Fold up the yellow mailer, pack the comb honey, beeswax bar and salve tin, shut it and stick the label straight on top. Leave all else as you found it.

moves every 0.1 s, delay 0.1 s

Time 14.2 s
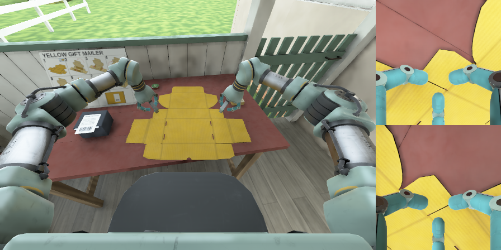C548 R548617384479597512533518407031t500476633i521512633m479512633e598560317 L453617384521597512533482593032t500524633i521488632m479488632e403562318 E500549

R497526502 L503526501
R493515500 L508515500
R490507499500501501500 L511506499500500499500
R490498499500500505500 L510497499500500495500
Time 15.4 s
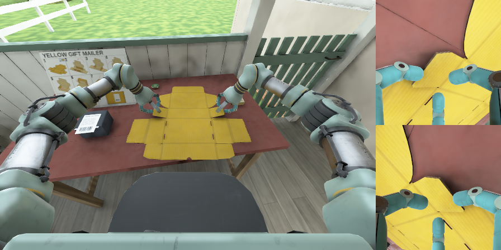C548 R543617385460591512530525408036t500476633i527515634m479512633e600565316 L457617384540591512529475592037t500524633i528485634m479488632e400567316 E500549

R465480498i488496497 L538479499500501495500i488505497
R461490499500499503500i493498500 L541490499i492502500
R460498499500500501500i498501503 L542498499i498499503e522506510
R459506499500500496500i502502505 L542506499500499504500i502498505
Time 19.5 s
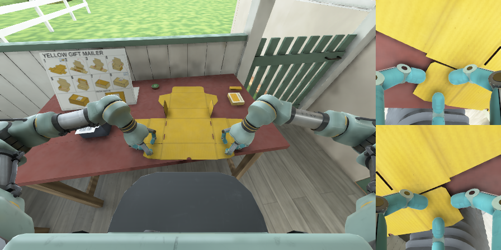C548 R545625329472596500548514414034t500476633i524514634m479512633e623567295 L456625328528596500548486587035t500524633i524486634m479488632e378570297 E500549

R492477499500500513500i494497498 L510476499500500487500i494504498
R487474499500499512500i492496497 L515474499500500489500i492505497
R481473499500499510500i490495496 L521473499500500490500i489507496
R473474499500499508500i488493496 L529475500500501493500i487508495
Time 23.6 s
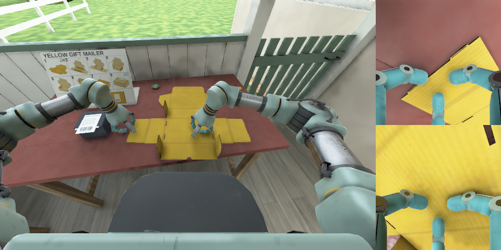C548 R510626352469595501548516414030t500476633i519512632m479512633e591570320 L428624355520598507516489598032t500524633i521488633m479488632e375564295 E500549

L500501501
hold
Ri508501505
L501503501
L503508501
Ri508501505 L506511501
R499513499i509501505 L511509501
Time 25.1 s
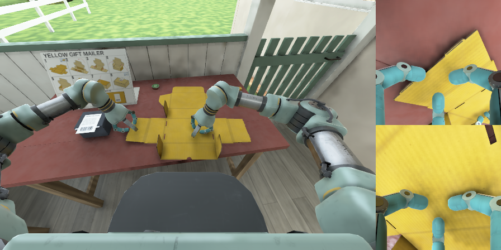C548 R510625352469595501547516414031t500476633i520512632m479512633e591570320 L432621355536593507516487598035t500524633i526487634m479488632e373566293 E500549

L519474501500501485500i490502497
L525476500500502485500i489502496
L531474500500502487500i489502497
L533471501499501488500
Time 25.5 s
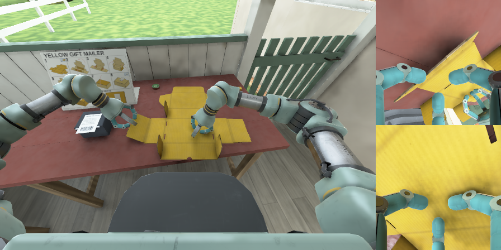C548 R510625352469595501547516414031t500476633i520512632m479512633e592570320 L436612356551586507514484598033t500524633i522488631m479488632e372566291 E500549

L535465501499501490500i496500502
Ri510501506 L536460502500500491500i501500502
L539459501500500492500i505499502
Ri511501506 L545461501500501493500
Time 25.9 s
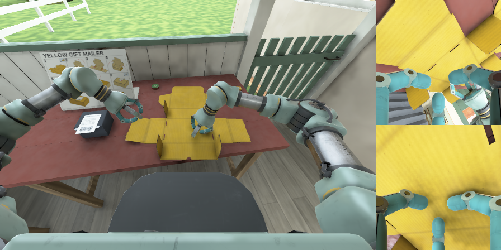C548 R509626351469595501547516413030t500476633i519511632m479512633e591570320 L446601355560579506513483598028t500524633i515489631m479488632e374565294 E500549

Ri511502506 L551466501500501493500i504499501
L556472501500501494500
L560480501500500495500
Ri512502506 L563488501500500496500
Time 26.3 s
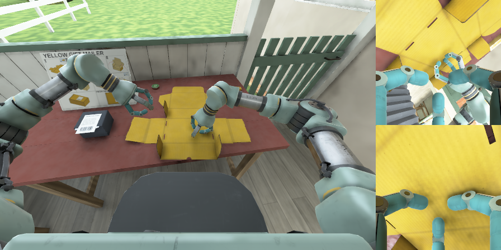C548 R509625352469595501547516413031t500476633i519511632m479512633e591570320 L462589355566574506513481597031t500524633i520488632m479488632e380564301 E500549

L545494501500500498500
L511498501500500501500
L478500501500500503500
L458501501500499505500
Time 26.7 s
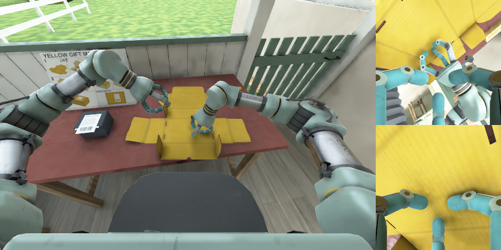C548 R509625351468595501547516413031t500476633i519512632m479512633e591570320 L477586355568573505513481597031t500524633i520488632m479488632e387564308 E500549

L460495500500499507500
L474483501500499509500
L489478501500500509500
Ri512501507 L498484501499500507500
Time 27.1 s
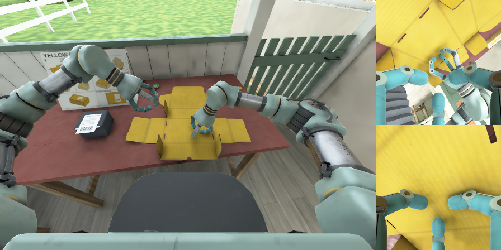C548 R510625352469595501547516413031t500476633i520512633m479512633e591570320 L465584355563577506513481597032t500524633i520488632m479488632e382560304 E500549

L501493501
hold
hold
hold
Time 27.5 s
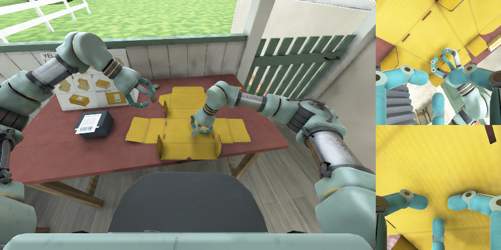C548 R509625352468595501547516413031t500476633i520512633m479512633e591570320 L464580355559581506514483598032t500524633i520488632m479488632e383555305 E500549

hold
Ri513502507
hold
L502502502
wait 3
Ri514502507
hold
L498503501501501501500t500504500i504498500m496498500
L484515501502504504500t500507500i507497500m494496500
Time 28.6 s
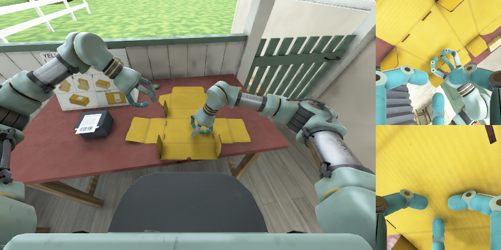C548 R509625352468595501547516413031t500476633i520512633m479512633e591570320 L464580355559581506514483598032t500524633i520488632m479488632e383555306 E500549

L468528501504508508500
L455539500505512511500m497498500
L450544500506513512500
L449546500506513512500
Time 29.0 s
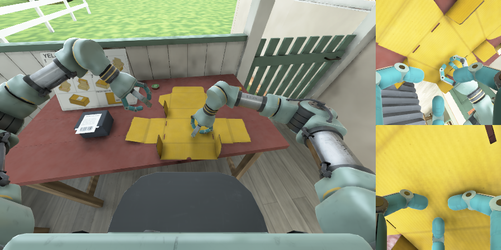C548 R509625351468595501547516413031t500476633i520512633m479512633e591570320 L456587355553584505522481596045t500531633i527485632m474485633e380556303 E500549

Ri514502507 L452547500505512512500
L459549500504510511500
L467551500503507510500
L475552500501504509500
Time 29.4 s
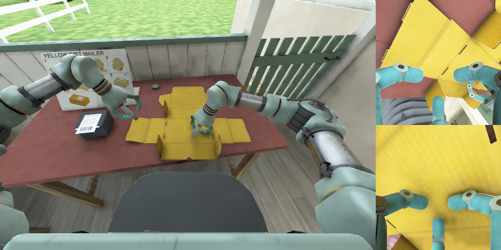C548 R509625352468595501547516413031t500476633i520512633m479512633e591570320 L440602355543590504537479590046t500531633i527485632m473484633e375558297 E500549

L482552501500501507500
L489547501500500505500
L496540501
L504527501
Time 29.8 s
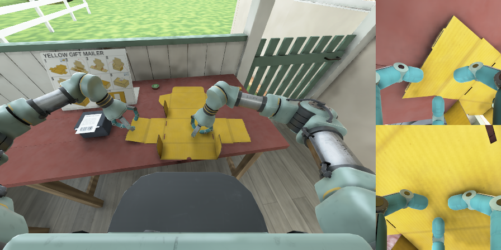C548 R509625351468595501547516413031t500476633i520512633m479512633e591570320 L432618355535593503542481589046t500531633i527485632m473484633e374563295 E500549

L511514501
L516505501
L517500501
Ri515503507 L513492501500499498500
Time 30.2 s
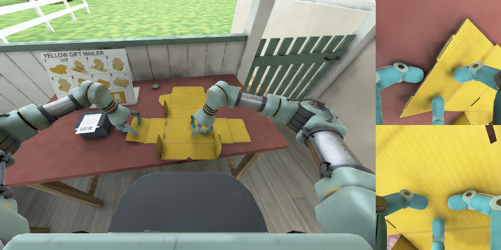C548 R509625351468595501547516413031t500476633i520512633m479512633e591570320 L434625355535594504542481589046t500531633i527485632m473484633e375567295 E500549

L508483502499498496500
L506475502499497494500
L506471502498497492500
L510467502498497490500
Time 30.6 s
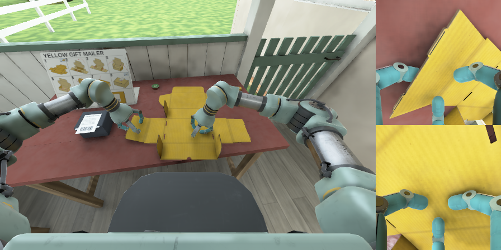C548 R509625351468595501547516413031t500476633i520512633m479512633e591570320 L437621355538593504540480590046t500531633i527485632m473484633e376566296 E500549

L513463502498496489500
L519460503497495488500i499499500
L525458503496495487500
L533457503495494486500
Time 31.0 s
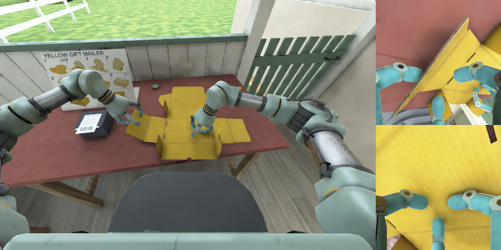C548 R509625351468595501547516413031t500476633i520512633m479512633e591570320 L441609355548588504533478592046t500531633i528484633m473484633e375563296 E500549

L539457504495493486500
L545460504494493487500i498501500
L550465504493492488500
L555471504493492490500
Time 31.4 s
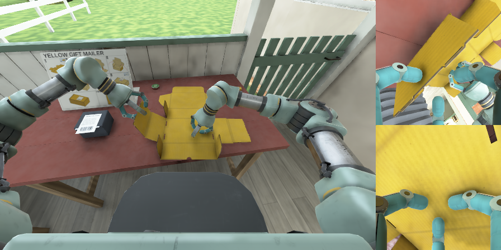C548 R509625351468595501547516413031t500476633i520512633m479512633e591570320 L453595356560580503523478595047t500531633i528483633m473484633e378562299 E500549

L559477503494492492500
L563485501497495494500i498501499
L559492498501497496500
L529497498502499499500
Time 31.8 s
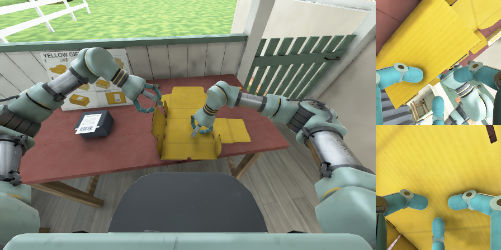C548 R509625351468595501547516413031t500476633i520512633m479512633e591570320 L471586357568574504513483598046t500531633i527484633m473484633e386563307 E500549

L493499499502499502500i499501500
L464500500501499504500
L454498500500499505500i500501500
L465489500500500508500
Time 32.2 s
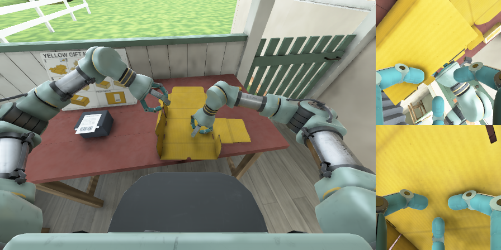C548 R509625351468595501547516413031t500476633i520512633m479512633e591570320 L474585356567574506512481597045t500531633i525485632m473484633e386562308 E500549

L481479501499500510500i501500501
L494480501i501499501
L500488501499499505500
Li501499500
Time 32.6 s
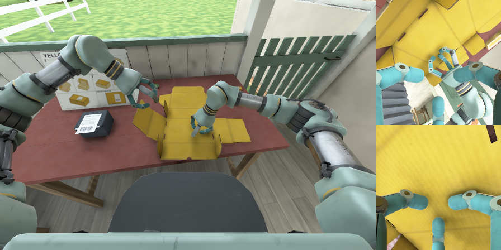C548 R509625352468595501547517414031t500476633i520512633m479512633e591570320 L465580356560579506513482597045t500531633i526485633m473484633e384556306 E500549

L501500501500500501500
hold
hold
hold
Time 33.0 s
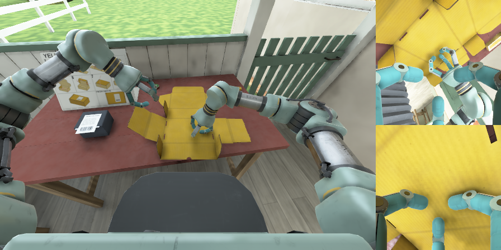C548 R509625351468595501547516413031t500476633i520512633m479512633e591570320 L465579356559581506513483598046t500531633i527485633m473484633e384554306 E500549

R504491499t500492500i523508506m493504500 L516497499502503499500t500504505i508495509m492496509
R507469499499499504500t500489505i535515513m485508510 L530493496503507498500t500514513i511493512m488494512
R511447498500500505500t500480514i542520513m480511514 L543490493504510497500t500525512i517490510m483490510
R513435495500500506500t500475512i540522504m477513511 L547489491505511497500t500526508i522487506m480488506
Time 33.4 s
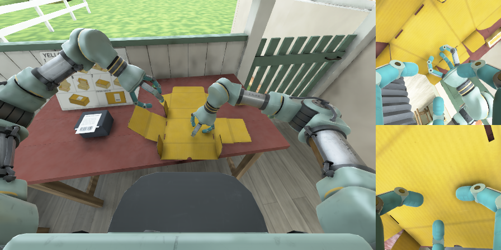C548 R510620351467594500548516414060t500467636i542520643m469517639e592568319 L470578355560580505517481597067t500541642i536479643m464479643e386554307 E500549

R514432493501499507500t500477507i513510500m482511505 L548489489505511497500t500525502i525486503m477487503
R514437491503497509500i493500500 L547493489505511496500t500527500i525486501m474485501
R516452489508493512500i485496502 L548505490504509493500
R519469487513488516500 L548521491503506491500t500510499
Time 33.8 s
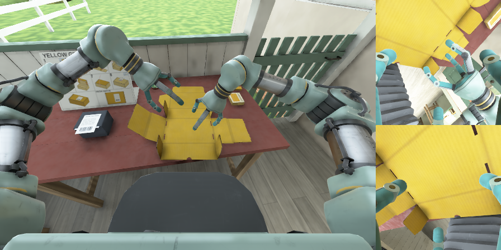C548 R514599349460591501547522415108t500441647i560533646m449530647e599558317 L485574352564577502528475593137t500577647i567461647m434462647e394554313 E500549

R522487485519484520500 L543540493502503489500
R524498484523481524500 L536553494501501489500
R525505483526479526500 L527563496500500490500
R524507482527478526500 L519566497500500492500
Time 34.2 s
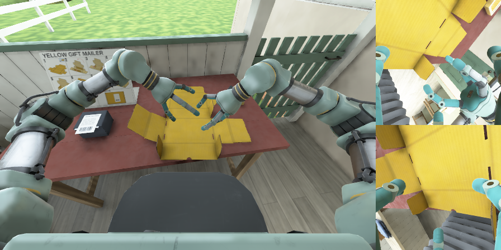C548 R520594345439579510553550431104t500440647i553531647m448530647e613563307 L499587350572570500529470591142t500582646i571459647m429459646e399565316 E500549

R523508480527478527500 L512561498500500494500
R520508478527478527500 L507552499
R516508474526479528500 L504543499501500498500
R510507469525479528500 L502535499
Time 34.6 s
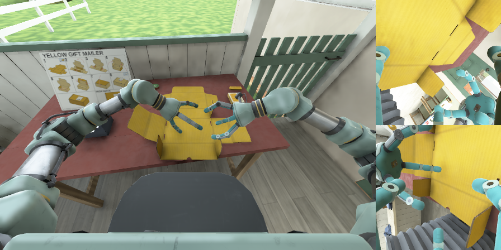C548 R526596338416554512547581464104t500440647i553530647m448530647e626575288 L503606349576565500527468591142t500582646i571459647m429459646e401581313 E500549

R505510467523481527500 L501523499
R501515469520483525500
R500529479514488518500 L504515499i509496497
R500539489508493511500 Li513494495
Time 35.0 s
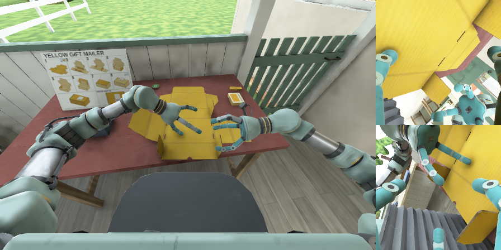C548 R527599328403526502525597494104t500440647i553531647m448530647e630587275 L502610350575566501527467590141t500582646i561463650m429459646e401583312 E500549

R500533496 Li515493494
R500520499 Li517493493
Li520492492
Li521492492
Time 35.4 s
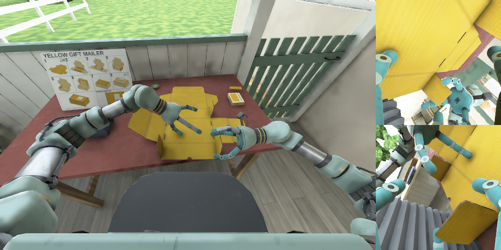C548 R527607326402519500519598500104t500440647i553531647m448530647e627595271 L502610350574567501528468590141t500582647i561463649m429459646e401583313 E500549

R501502501 Li523491491
Li524490490
R502498507501500500500 Li525490489
R502492516 Li526489487
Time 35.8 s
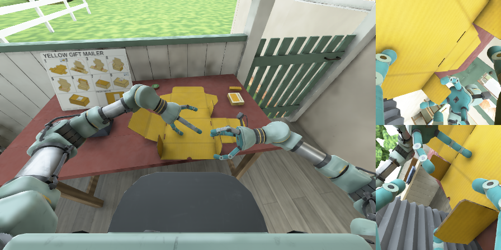C548 R526608326402519499519598500104t500440647i553531647m448530647e627596271 L502610350574567501528467590142t500582647i563462650m429459646e401583313 E500549

R502485524503500500500 Li527489486
R502478528504500500500 Li528488485
R501475530505500500500 Li529488484
R501476533506500500500m502500500 Li530488483
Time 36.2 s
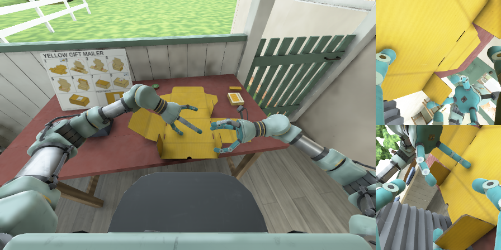C548 R527603333402519500519598503106t500440647i553531647m445530647e626595275 L502610350574567501528467590142t500582647i564462649m429459646e401583313 E500549

R501479536506500500500 Li531487482
R501484540507500500500m506500500 Li532486481
R501490542507500500500m508501500 Li532485481
R501496543508500500500m509501501 Li533485480
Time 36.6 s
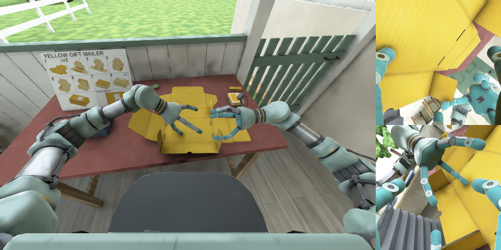C548 R527595343402519501519598509106t500440647i553531647m443528646e622593283 L503610350575567501528467590142t500582646i565462649m429459646e401583313 E500549

R501503544508501500500
R501510544508501500500 Li533485478
R500513536507500501500 Li533484477
R500512523505500500500m503508500 Li534484476
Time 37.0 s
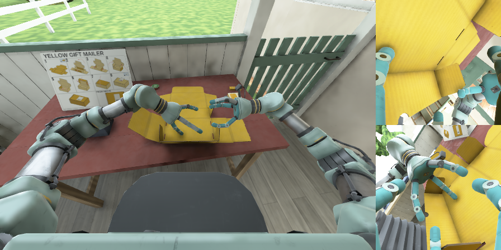C548 R527594357402519502519597516101t500440647i553531647m450523647e616592292 L503609350575566502527467590142t500582646i566462650m429459646e401583313 E500549

Rm501509500 Li535483474
Rm499511499
Rm498512499 Li536483472
Rm497513499 Li535484473
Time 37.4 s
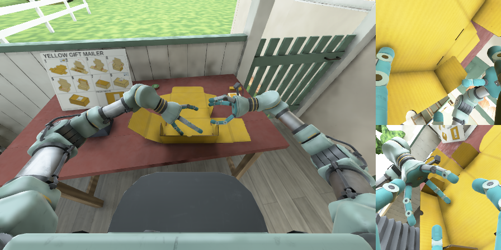C548 R527596360402519503519596519099t500440647i553531647m453525647e613592296 L503609350575566502527467590142t500582646i567461650m429459646e401583313 E500549

Rm495513498 Li533485475
Rm493513498 Li532485476
Rm492512498 Li530486477
Rm491512498 Li529487478
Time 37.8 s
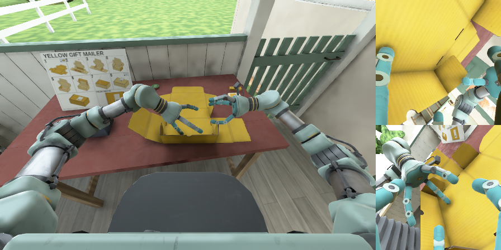C548 R527595361402519503519596519101t500440647i553531647m453528647e613592296 L503609350575566502527467590142t500582646i567461650m429459646e401583313 E500549

Rm491512498 L501517496503503498500i528488479
Rm490512497 L503517490508508499500i526489480
Rm490512497 L507518488510510504500i525490481
Rm489512497 L512518491508509511500i526489484
Rm489512497 L515518496503504518500i527488486
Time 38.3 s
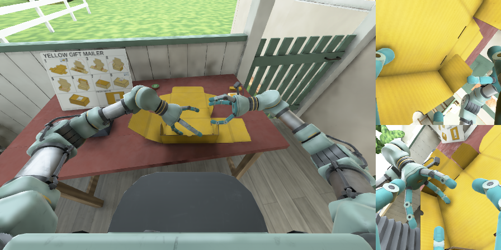C548 R527595361402519503519596519102t500440647i553531647m452529647e613592296 L503611348573568502533462586142t500582646i565463645m429459646e401583313 E500549

Rm489512497 L516518502498498521500i526487488
Rm489512497 L512518506494493519500i526487489
R500508500m489513496 L508517509492490514500i526487489
Rm489513496 L503516510491488509500i526487488
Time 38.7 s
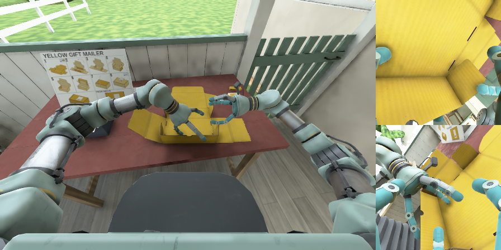C548 R527595361402519503520596518103t500440647i553531647m450529647e613592296 L508613348556582502542469585142t500582646i569461643m429459646e411574320 E500549

R499507499m489513496 L500515510492487505500i525487487
R498498503500501501500 L498515509494489502500i524487486
R498485509498502501500m487510496 L498514506496493500500i523486486m503507503
R496482527494506502500m491506498 Lm504508503
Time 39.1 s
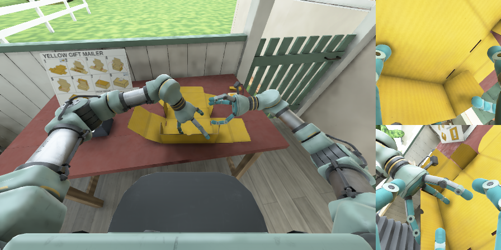C548 R527595361402520503520596519107t500440647i553531647m446536646e612592296 L509614350548588501534480592142t500582646i571462647m427453644e417570324 E500549

R495489547489510502500m502495501 Lm504509503
R493503562486513501500m508490503 Li522486485m503509503
R493511569486514501500m509490503 Lm503509503
R495512556490511501500
